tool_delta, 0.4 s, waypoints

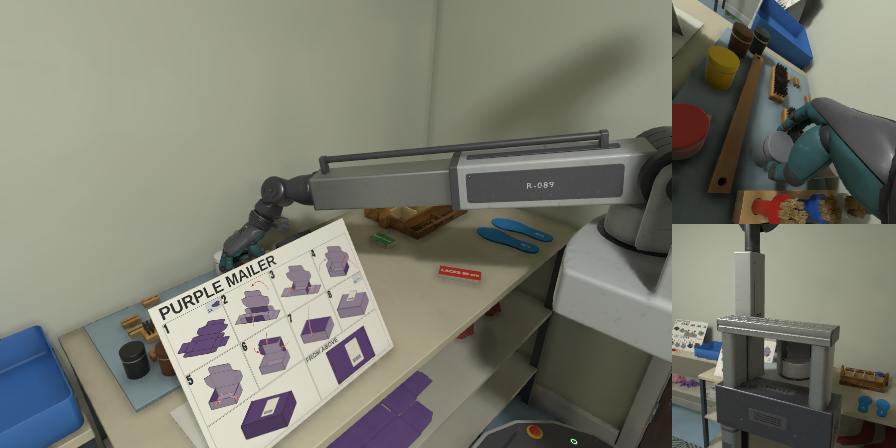R -241 606 898, 1 100 0, -94 1 -35, 42, tips 15 18 122, 24 75 123, 6 75 123, -8 31 78, -18 32 70. Base. Camera 675, -1 46 89, 100 2 0

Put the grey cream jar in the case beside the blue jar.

R499500495500500500483t501512497i498491499m500493498r500499495l502499496 B500500500
